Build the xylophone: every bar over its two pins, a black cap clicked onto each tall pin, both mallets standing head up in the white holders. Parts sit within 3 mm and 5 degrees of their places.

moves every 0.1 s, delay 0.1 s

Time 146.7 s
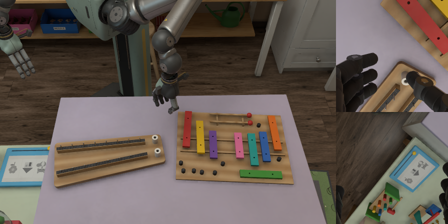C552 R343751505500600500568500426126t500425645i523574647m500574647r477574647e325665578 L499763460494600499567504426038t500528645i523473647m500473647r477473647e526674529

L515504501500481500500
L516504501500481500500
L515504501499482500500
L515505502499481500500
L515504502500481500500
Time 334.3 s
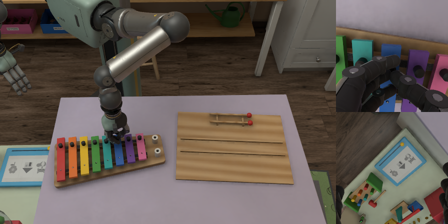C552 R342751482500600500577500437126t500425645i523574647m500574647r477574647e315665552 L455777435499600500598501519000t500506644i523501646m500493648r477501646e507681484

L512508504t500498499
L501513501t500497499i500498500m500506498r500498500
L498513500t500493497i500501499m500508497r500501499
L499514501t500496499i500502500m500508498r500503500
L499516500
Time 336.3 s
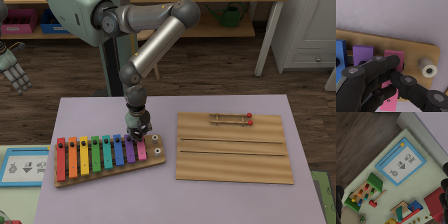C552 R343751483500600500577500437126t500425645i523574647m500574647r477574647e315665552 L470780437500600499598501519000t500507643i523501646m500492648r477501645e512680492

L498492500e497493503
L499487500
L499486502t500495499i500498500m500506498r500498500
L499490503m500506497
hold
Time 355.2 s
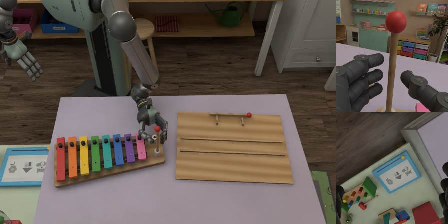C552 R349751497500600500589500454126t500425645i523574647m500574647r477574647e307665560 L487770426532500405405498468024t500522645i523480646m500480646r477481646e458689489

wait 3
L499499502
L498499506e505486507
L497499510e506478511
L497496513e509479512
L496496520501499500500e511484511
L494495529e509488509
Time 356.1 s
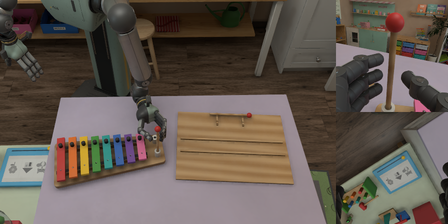C552 R349751497500600500589500454126t500425645i523574647m500574647r477574647e307665560 L485769433532501405405498468024t500522645i523480646m500480646r477481646e458680493

L499495534503498501500e514487511
L507495536505495502500e524483517
L517496530508492503500e540481527
L523498520510491504500e558481540
L521499512510492504500e562488545
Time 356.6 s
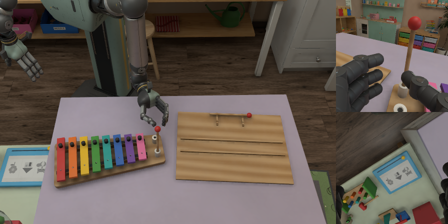C552 R349751497500600500589500454126t500425645i523574647m500574647r477574647e307665560 L491768447540513409409498459024t500522645i523480646m500480646r477481646e474670505

L516501508508494504500e555498540
L512500505506495503500e549505537
L509499504505496502500e549512538
L510499504504496502500e551521541
L511499504504496502500e548528541
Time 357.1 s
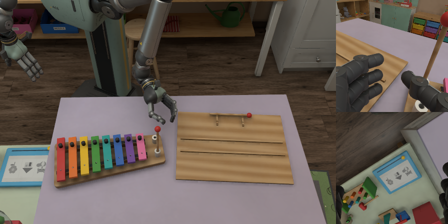C552 R349751497500600500589500454126t500425645i523574647m500574647r477574647e307665560 L498769450548526416413499450024t500522645i523480646m500480646r477481646e500673526

L511499504504496503500e543534537
L510499504504496503500
L510499504505496503500
L511499504505495503500
L513499504505494503500e511518507
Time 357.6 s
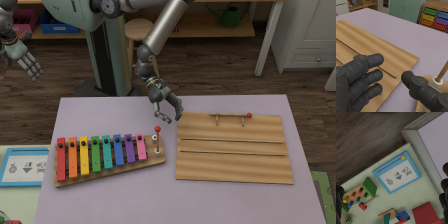C552 R349751497500600500589500454126t500425645i523574647m500574647r477574647e307665560 L504769451552536422417499444024t500522645i523480646m500480646r477481646e515687540

L520500506507492505500e507509507
L527500509510490507500e503500509
L531499511511488509500
L530499510511488510500
L530499509511488510500
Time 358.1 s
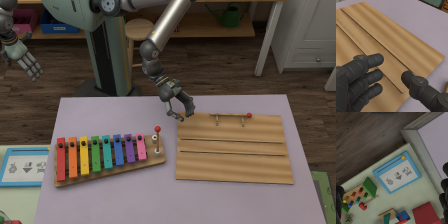C552 R349751497500600500589500454126t500425645i523574647m500574647r477574647e307665560 L520771456558558443431498428024t500522645i523480646m500480646r477481646e517687546

L530500509510489510500
L530500509509489511500
L529500509509489511500
L530500510509489512500
L531500510508489512500
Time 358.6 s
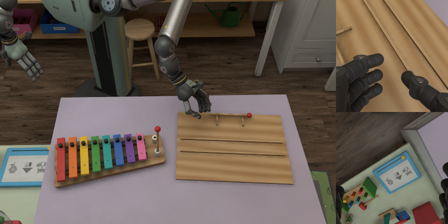C552 R349751497500600500589500454126t500425645i523574647m500574647r477574647e307665560 L534772461554576464446499416024t500522645i523480646m500480646r477481646e517684550

L530500509507489512500
L530501509507489513500
L530501509507489513500
L531501510506489513500
L531501510505488513500
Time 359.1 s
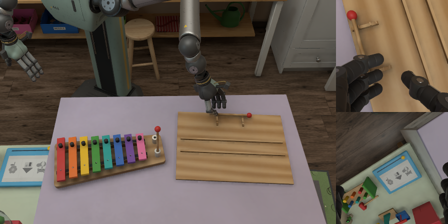C552 R349751497500600500589500454126t500425645i523574647m500574647r477574647e307665560 L553773466536592486466499406024t500522645i523480646m500480646r477481646e517686547

L531501510505488513500e497507481
L531501510504489514500e495507475
L530500510503489513500e494509471
L525500508502491511500e493511471
L520500507501493508500e493512472
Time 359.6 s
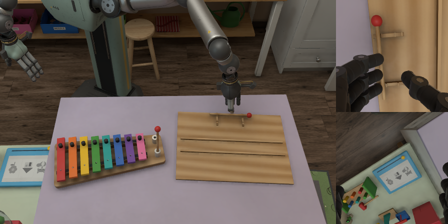C552 R349751497500600500589500454126t500425645i523574647m500574647r477574647e307665560 L566775471516599497484499401024t500522645i523480646m500480646r477481646e515690535

L518501507501494507500e490512469
L516502507501494507500e488515467
L516504507500494507500e488519468
L517506506500494507500e491521475
L516508507500495506500
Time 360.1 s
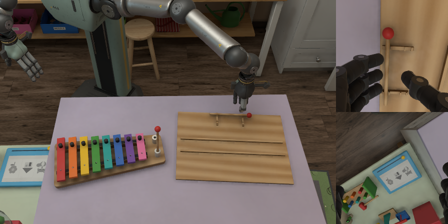C552 R349751497500600500589500454126t500425645i523574647m500574647r477574647e307665560 L577778474502600500496500400024t500522645i523480646m500480646r477481646e510699521

L510511507
L506513505
L501508503500500500500
hold
hold
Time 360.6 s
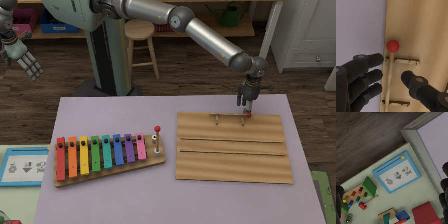C552 R349751497500600500589500454126t500425645i523574647m500574647r477574647e307665560 L579782475500600500498500400024t500522645i523480646m500480646r477481646e510704519

L499498502
L497500502
L491504503
L485508503500501499500
L483510503e506499509
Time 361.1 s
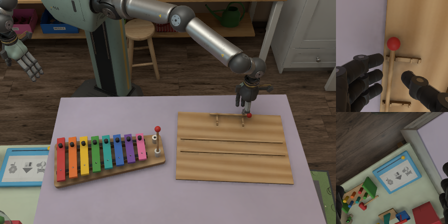C552 R349751497500600500589500454126t500425645i523574647m500574647r477574647e307665560 L575785475501600500497500400024t500522645i523480646m500480646r477481646e511703521

L482511504500502500500e508503511
L483512504e509504513
L487513503e507502511
L492513503e504502506
L496512503
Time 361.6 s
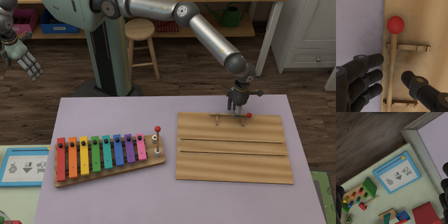C552 R349751497500600500589500454126t500425645i523574647m500574647r477574647e307665560 L569792475500600500495500400024t500522645i523480646m500480646r477481646e515703527

L498509502
L499504502
hold
hold
hold
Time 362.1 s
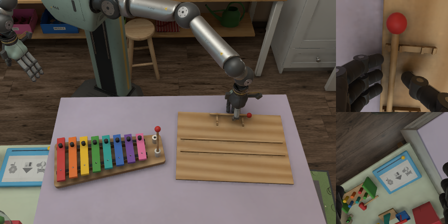C552 R349751497500600500589500454126t500425645i523574647m500574647r477574647e307665560 L569794475500600500496500400024t500522645i523480646m500480646r477481646e515705527

L499499502
hold
Lt500497500i500503500m500503500r500503500
Lt500495500i500505500m500505500r500504500
hold
Lt500496500i500505500m500505500r500504500
Lt500496500i500505500m500505500r500504500
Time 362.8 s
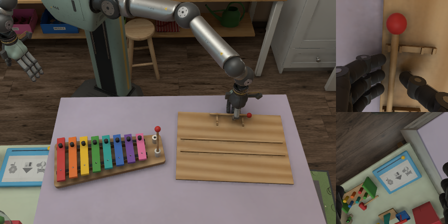C552 R349751497500600500589500454126t500425645i523574647m500574647r477574647e307665560 L569794475500600500496500400015t500517645i523485647m500485647r477484646e515705527

Lt500496500i500505500m500505500r500504500
Lt500496500i500505500m500505500r500504500
Lt500496500i500505500m500505500r500504500
Lt500501500i500505500m500505500r500504500
Lt500501500i500501500m500500499r500505500
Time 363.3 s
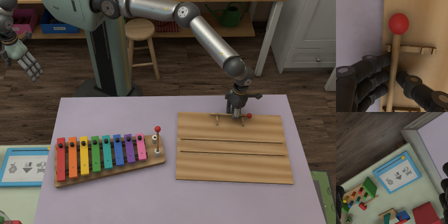C552 R349751497500600500589500454126t500425645i523574647m500574647r477574647e307665560 L569794475500600500496500400006t500514645i523490647m500490647r477489647e515705527

Lt500497499i500502499m500502499r500501500
Lt500491497i500503498m500502499r500501499
Lt500487495i500505498m500506498r500502498
Lr500504498
L499494502i500506498m500507498r500505498
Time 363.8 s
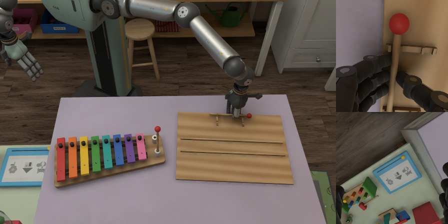C552 R349751497500600500589500454126t500425645i523574647m500574647r477574647e307665560 L569794475500600500496500400004t500513645i523491647m500491647r477490646e515705527

L499487502t500490496m500507497
L499476502
L498465503
L494458502500501499500e492470502
L487454498499502498500
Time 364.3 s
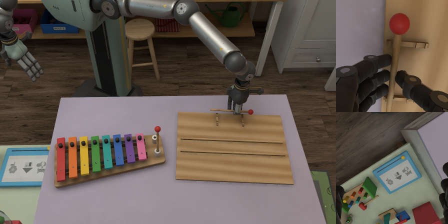C552 R349751497500600500589500454126t500425645i523574647m500574647r477574647e307665560 L569783475500600500495500400004t500513645i523491647m500491647r477490646e513695528

L480460496499504495500
L477473494499508490500
L475483493498510487500
L473489492498511486500
L472492492497511486500
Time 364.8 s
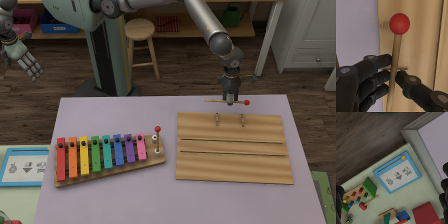C552 R349751497500600500589500454126t500425645i523574647m500574647r477574647e307665560 L559767471517599497483499402004t500513645i523491647m500491647r477490646e512680541

L471494492496512486500
L471494492495512486500
L471494492495511486500
L472494492494511487500
L472495492494512487500
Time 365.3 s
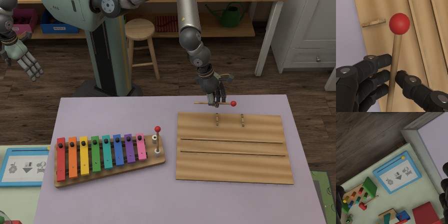C552 R349751497500600500589500454126t500425645i523574647m500574647r477574647e307665560 L542763465542589481460500408004t500513645i523491647m500491647r477490646e511674548

L472495492493511487500
L472495492492511487500
L473494492492511487500
L473494493492511488500
L473495493491512488500
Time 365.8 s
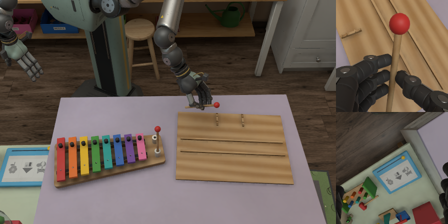C552 R349751497500600500589500454126t500425645i523574647m500574647r477574647e307665560 L528761460556572460442500419004t500513645i523491647m500491647r477490646e509670549

L473495492490512489500
L473495492490512489500
L474495492490511489500
L473495492489511490500
L473495492488511490500
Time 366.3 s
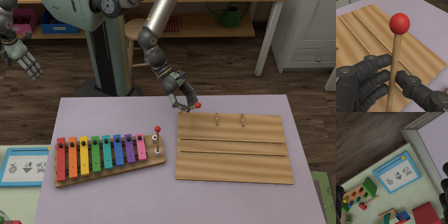C552 R349751497500600500589500454126t500425645i523574647m500574647r477574647e307665560 L513758454558550436425500433004t500513645i523491647m500491647r477490646e508671545

L474495492487511491500
L474495491487512491500
L477495493489511493500
L483496496491508495500
L487496497493506496500e482483487
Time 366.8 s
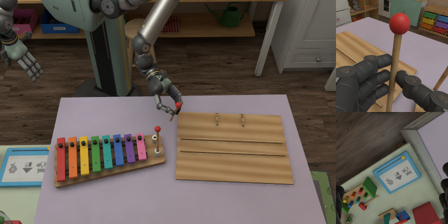C552 R349751497500600500589500454126t500425645i523574647m500574647r477574647e307665560 L502756449550529418415499448004t500513645i523491647m500491647r477490646e508673541

L488496497494505496500e464470474
L488496497494505497500
L489495497494505497500
L487497497494505498500
L487499497495505498500e448499460
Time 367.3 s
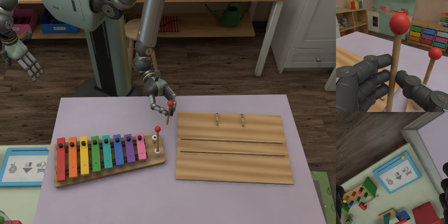C552 R349751497500600500589500454126t500425645i523574647m500574647r477574647e307665560 L496754447544516412410501455004t500513645i523491647m500491647r477490646e477658520

L489499497495505498500e474509473
L488497496493506497500e490514479
L484500494491507497500e503521480
L481505493491507497500e511527480
L484511495494504498500e520528485
